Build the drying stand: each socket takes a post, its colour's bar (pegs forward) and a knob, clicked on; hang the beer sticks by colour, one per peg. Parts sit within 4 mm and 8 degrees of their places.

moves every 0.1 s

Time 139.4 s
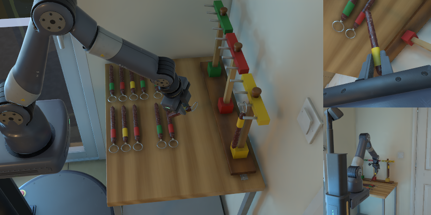C548 R521723446534592518538469587017e437614429

R517482497491490488500
R517482497491490489500
R518481497491490489500
R518481497491489488500
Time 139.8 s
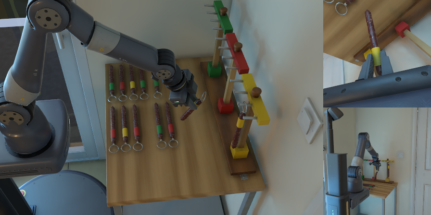C548 R530715445548587511519477596017e435613430

R517482497491489488500
R518482497491490488500
R519482498491490488500
R520483498491489488500
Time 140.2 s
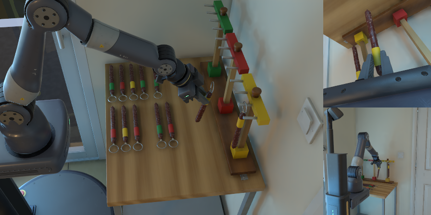C548 R538708444561579509500489599017e434612430

R520486499492490488500
R521491500493492490500
R520495501495494493500
R512497501497497496500
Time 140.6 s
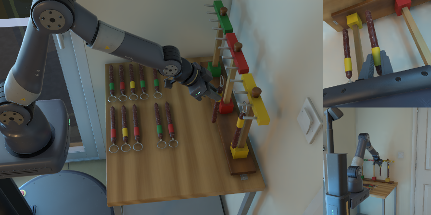C548 R547704444570571509488500599017e437614431

R503498500499499499500
hold
hold
R510500500
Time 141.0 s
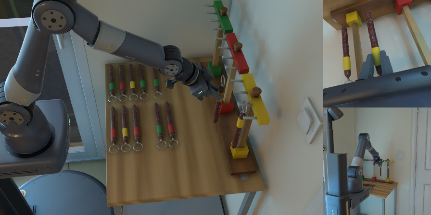C548 R548704444570571509487500599017e437614431

R520501501
R524504502
R522505502
R514507501
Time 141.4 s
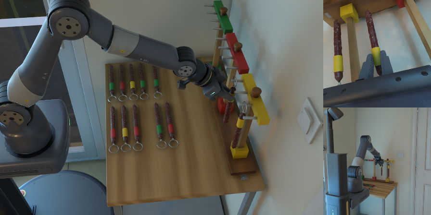C548 R558706445570571509487500599017e445619431

R506507500500500500512
R501504500
hold
hold
hold
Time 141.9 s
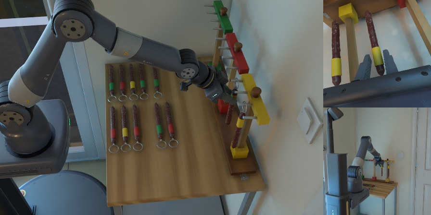C548 R559708445570571509487500599029e447621432

hold
R486492498502503501500
R473487497504506504500
R466493498505510507500
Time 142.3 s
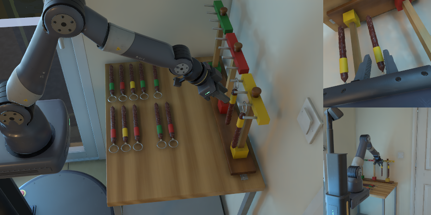C548 R551705445567574507494496600029e442618431

R465505499507513509500
R466512499508514510500
R467515500508514510500
R467516501507514510500
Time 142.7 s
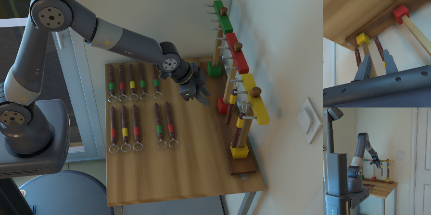C548 R537711445557582503516485598029e436614432

R467516501507514510500
R467516501508514510500
R467517501508514511500
R467516501508514511500
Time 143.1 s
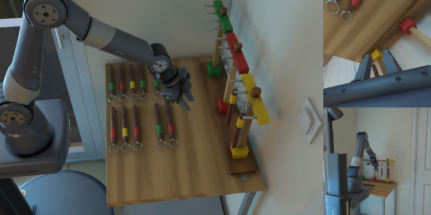C548 R522718446544590502540479589029e432612433

R467516501508514510500
R467517501508514510500
R468517502508514510500
R468516502508514510500
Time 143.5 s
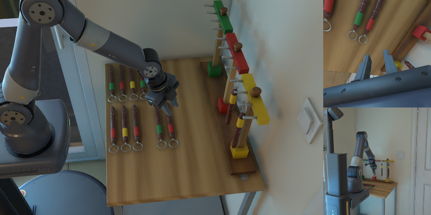C548 R508725447531595505561476576029e430611433

R468516502508514510500
R467516502508514510500
R468516502508514510500
R468516502508514511500
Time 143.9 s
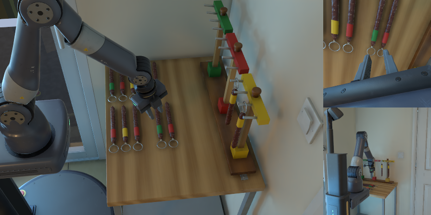C548 R494733448518598511579479557029e430611432

R468517503508514511500
R468516503507513510500
R468516503507513510500
R468517503508514510500
